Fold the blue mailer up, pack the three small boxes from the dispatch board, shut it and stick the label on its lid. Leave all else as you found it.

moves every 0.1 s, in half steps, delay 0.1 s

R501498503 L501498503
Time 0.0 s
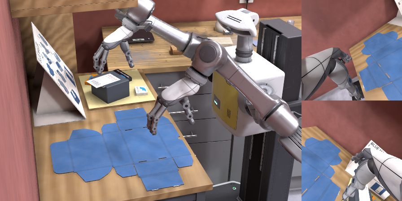C529 R462678633500600500406500466104t509490633i525612635m507613635r489613631e472654723 L510681543500600500594500534104t509510633i525388635m506387635r489387631e600682522

hold
R502500504
hold
Re496498500 L502498504e504494500
Re496494500 Le507488500
Re496494500 Le508488498
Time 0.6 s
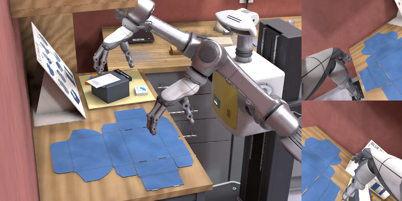C529 R462678633500600500406500466104t509490633i525612635m507613635r489613631e471654724 L510681543500600500594500534104t509510633i525388635m506387635r489387631e601680522

Re494494499 Le507490500
Re493492500 Le510486499
Re493492500 Le512484500
Re493490500 Le512482500
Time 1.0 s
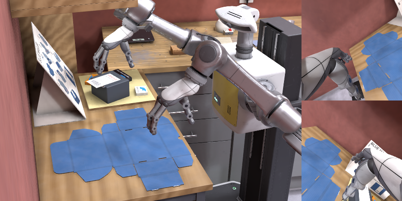C529 R462678633500600500406500466104t509490633i525612635m507613635r489613631e470652724 L510681543500600500594500534104t509510633i525388635m506387635r489387631e604677522

Re493488500 Le513480501
Re493488500 Le516476501
R501500503e492488502 Le516474501
Re490486501 Le518470502
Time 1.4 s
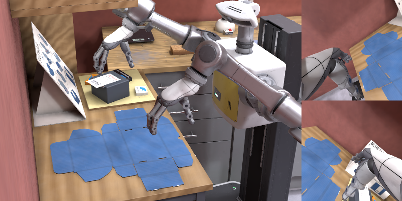C529 R462678633500600500406500466104t509490633i525612635m507613635r489613631e469648725 L510681543500600500594500534104t509510633i525388635m506387635r489387631e608671523

Re490484501 Le518468502
Re492484502 Le518466502
Re492484502 L503500502e517464503
Re490482501 Le517462503
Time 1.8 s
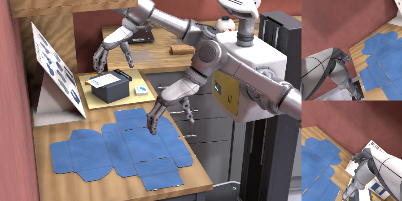C529 R462678633500600500406500466104t509490633i525612635m507613635r489613631e467644726 L510681543500600500594500534104t509510633i525388635m506387635r489387631e612663524

Re490480501 L501498503e517456503
Re490480501 Le514454504
Re491480499 Le514456504
Re491482499 Le512458503
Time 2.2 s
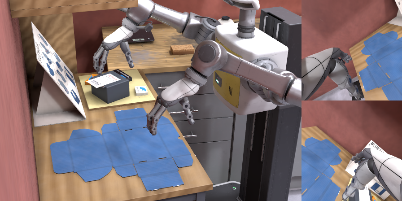C529 R462678633500600500406500466104t509490633i525612635m507613635r489613631e465639726 L509681543500600500594500534104t509510633i525388635m506387635r489387631e616652525

Re491482499 Le510460504
Re491482499 Le506462501
Re491482499 Le504462500
Re491480499 Le504462500
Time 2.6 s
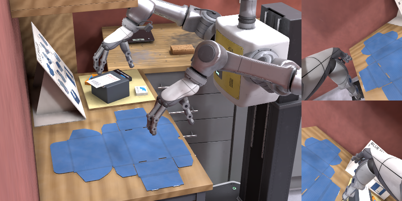C529 R462678633500600500406500466104t509490633i525612635m507613635r489613631e464635726 L509682543500600500594499534104t509510633i525388635m506387635r489387631e619642526

Re492482497 Le503464499
Re492482497 Le499468497
Re494482499 Le498470496
Re494482499 Le498474496
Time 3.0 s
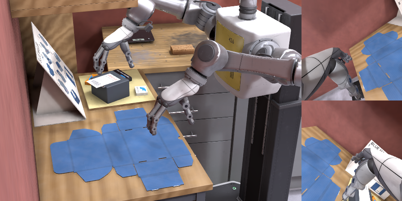C529 R462678633500600500406500466104t509490633i525612635m507613635r489613631e462631726 L510682543500600500594499534104t509510633i525388635m506387635r489387631e620634526

Re494484499 Le497480493
Re494484499 Le495480492
Re493484496 Le495480492
Re493484496 Le494482491
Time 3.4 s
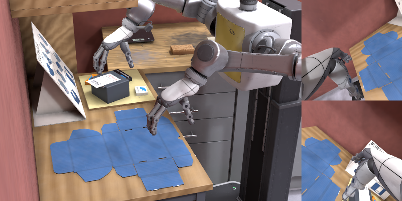C529 R462678633500600500406500466104t509490633i525612635m507613635r489613631e461626726 L510682543500600500594500534104t509510633i525388635m506387635r489387631e620628526

Re495482497 Le494482491
Re495484497 Le494486491
Re495484497 Le494490491
Re495484497 Le494490491
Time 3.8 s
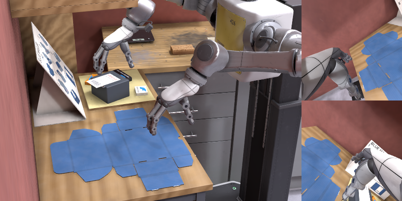C529 R462678633500600500406500466104t509490633i525612635m507613635r489613631e460622725 L509682543500600500594500534104t509510633i525388635m506387635r489387631e619623524

Re495484497 Le494492491
Re495484497 Le494494491
Re496486495 Le494494491
Re496486495 Le494496491
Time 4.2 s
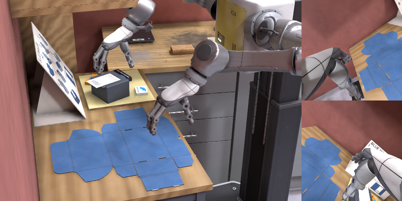C529 R462678633500600500406500466104t509490633i525612635m507613635r489613631e459619725 L509681543500600500594500534104t509510633i525388635m506387635r489387631e618619523

Re496484495 Le493496493
Re498486496 Le493496493
Re498486496 Le494500494
Re498488496 L503496502e494500494
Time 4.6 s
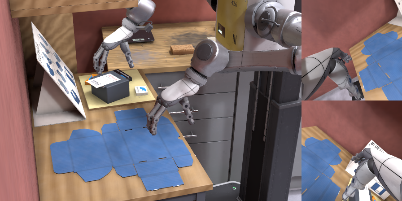C529 R462678633500600500406500466104t509490633i525612635m507613635r489613631e459615724 L509682543500600500594500534104t509510633i525388635m506387635r489387631e617617522

Re498490496 Le496500495
Re499490497 Le496500495
R502498504e499492497 Le495504497
Re499492497
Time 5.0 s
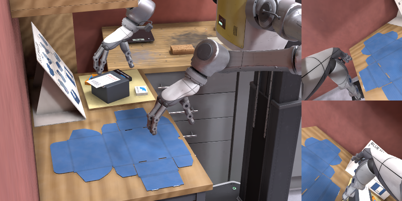C529 R462678633500600500406500466104t509490633i525612635m507613635r489613631e458613724 L510681543500600500594500534104t509510633i525388635m506387635r489387631e617617521

Re499494497 Le497502498
Re499496497 Le497502498
hold
Re499496497 Le496502500
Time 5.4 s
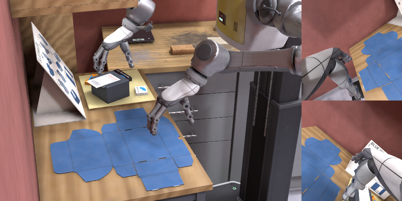C529 R462678633500600500406500466104t509490633i525612635m507613635r489613631e458611724 L510681543500600500594500534104t509510633i525388635m506387635r489387631e617616521

Re499496497 Le496502500
R501496503 L501494503
hold
hold
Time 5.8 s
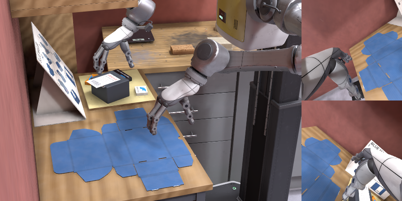C529 R462678633500600500406500466104t509490633i525612635m507613635r489613631e458610724 L510681543500600500594500534104t509510633i525388635m506387635r489387631e617616521

hold
B499501500
B496508499
L503498502 B490518497
B483529495
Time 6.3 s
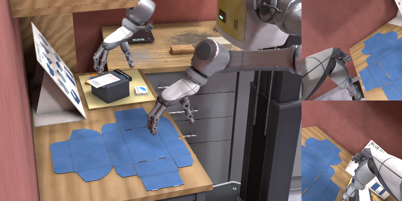C529 R464678632501600500406500466104t509490633i525612635m507613635r489613631e462610721 L511681542501600500594499534104t509510633i525388635m506387635r489387631e619615518

B478539493
B474547492
B471552491
B469554491
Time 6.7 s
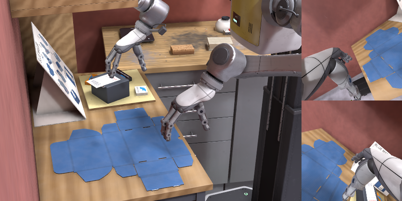C529 R479677622500600500405500468104t509490633i525612635m507613635r489613631e480610710 L524681531500600500595500532104t509510633i525388635m506387635r489387631e633615503

B469555491
B471552492
R500498504 B474547492
B478539493
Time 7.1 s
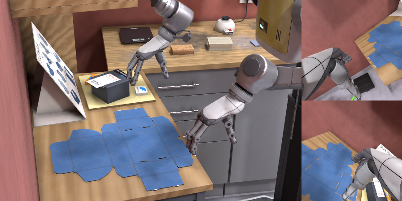C529 R499677605500600500404500471104t509490633i525612635m507613635r489613631e500610696 L542681513500600501596500529104t509510633i525388635m506387635r489387631e647616485

B483530495
B489519497
B495508499
hold
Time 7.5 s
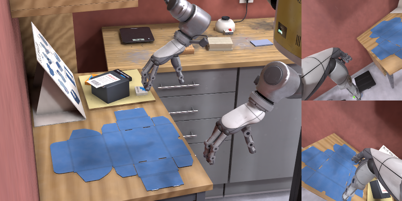C529 R506677600500600501404500472104t509490633i525612635m507613635r489613631e508610691 L548681507500600501596500528104t509510633i525388635m506387635r489387631e652616478

hold
hold
hold
hold
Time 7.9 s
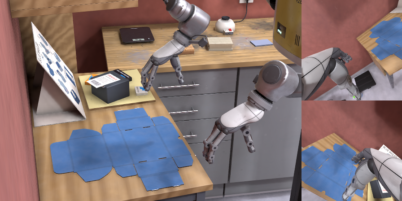C529 R506678600500600500404500472104t509490633i525612635m507613635r489613631e508610690 L547681508500600500596500528104t509510633i525388635m506387635r489387631e653616478

hold
hold
hold
hold
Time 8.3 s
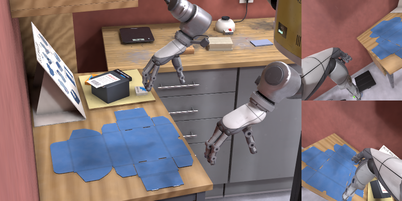C529 R506678600500600500404500472104t509490633i525612635m507613635r489613631e508610690 L548681507500600500596500528104t509510633i525388635m506387635r489387631e653616478

hold
R506498501
R512502502498500495500
R520508504498500487500
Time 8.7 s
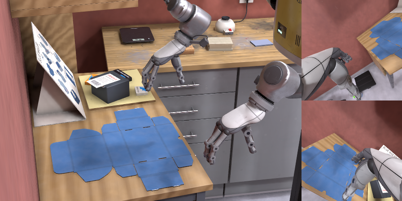C529 R507678600501600500404501472104t509490633i525612635m507613635r489613631e508611690 L548681507500600500596500528104t509510633i525388635m506387635r489387631e653616478

R528512506497500480500e501504507
R538512505495500475500e501500507
R548510503492502468500e501506512
R558508502491504461500e500514516
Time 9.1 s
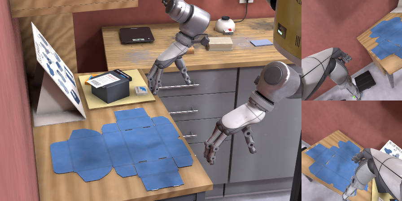C529 R514681600516599497405515472104t509490633i525612635m507613635r489613631e508612693 L548681507500600500596500528104t509510633i525388635m506387635r489387631e653616478

R566504499488504455500e500514521
R573498496486506449500e501516523
R575486493484510446500e502518526
R573470487481516439500e504516527
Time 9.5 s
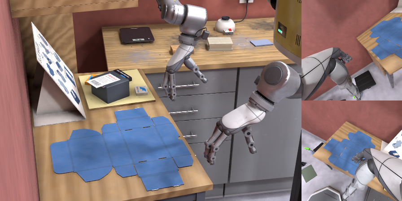C529 R532680598552584486416548474104t509490633i525612635m507613635r489613631e508614697 L548681507500600500596500528104t509510633i525388635m506387635r489387631e653616478

R567456482476520435500e505518532
R555440475475526432500e506524535
R538426468473532428500e507524533
R514414462471538427500e508522536
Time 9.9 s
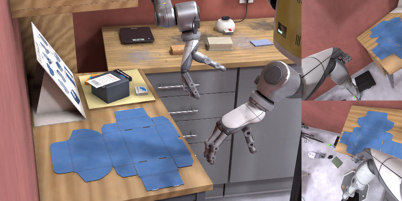C529 R544669593578552465439575476104t509490633i525612635m506613635r489613631e510617704 L548681507500600500596500528104t509510633i525388635m506387635r489387631e653616478

R485406460472546426500e509524534
R454404464473552424500e511530538
R420410468472558426500e512526541
R387422477476566426500e514526542
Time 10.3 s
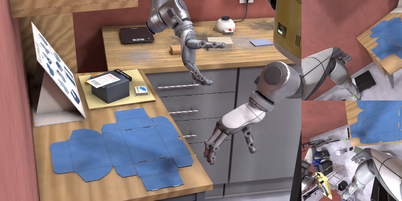C529 R539647582574499433477594474104t509490633i525612635m506613635r489613631e512620712 L548681507500600500596500528104t509510633i525388635m506387635r489387631e653615478

R357440491481570426500e515530540
R336464500486576422500e514532533
R339502486493582399500e508546507
R372546455500584370500e498568465
